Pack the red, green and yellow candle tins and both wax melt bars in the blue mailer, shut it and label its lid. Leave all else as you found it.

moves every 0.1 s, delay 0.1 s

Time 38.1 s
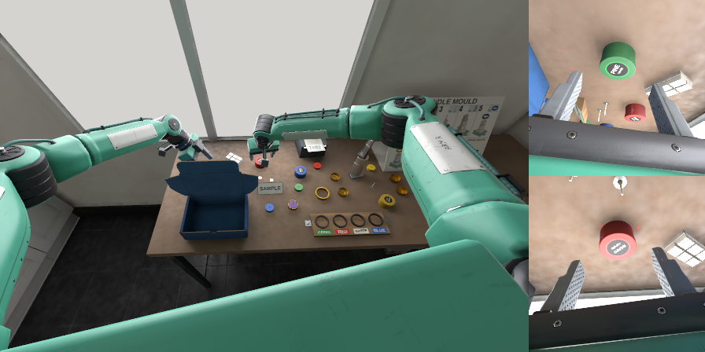C552 R497659397493594533402500479075e580574343 L445660385547588500500500600074e386575304 E488552

hold
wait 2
L500498498
R500498498
hold
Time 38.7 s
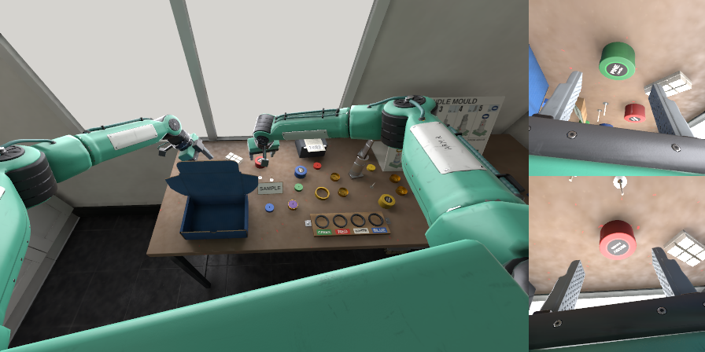C552 R497659398493594533402500479075e580574343 L445660385547588500500500600074e386575304 E488552

hold
hold
R500505502 L503504499
R499512505 L507511499
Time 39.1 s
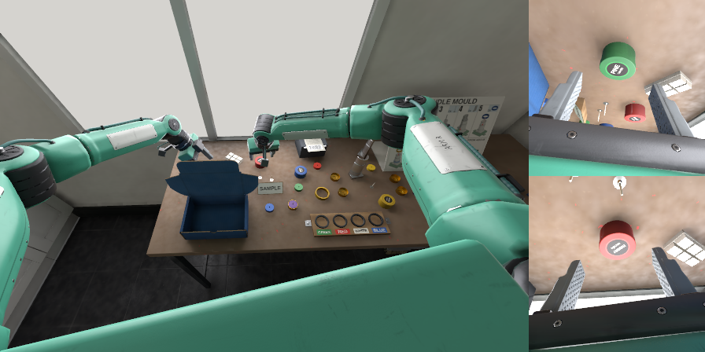C552 R497659398493594533402500479075e580574343 L445660385547588500500500600074e386575304 E488552

R498520508e487510500 L513520500
R498524510501501500500 L516525501
R498523509 L514524500
R499518506 L510518499500500500500
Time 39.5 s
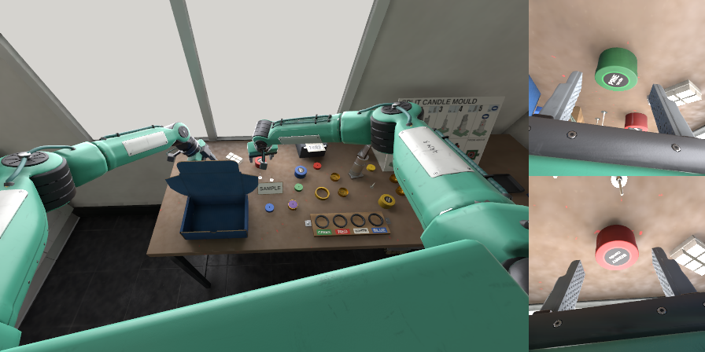C552 R496669402493594534402500480075e576578343 L450669385547588500500500600074e391580305 E488552

R499513504 L508512499
R499509503 L506509499
R500507502 L504507499500500500500
R499504501 L504505499
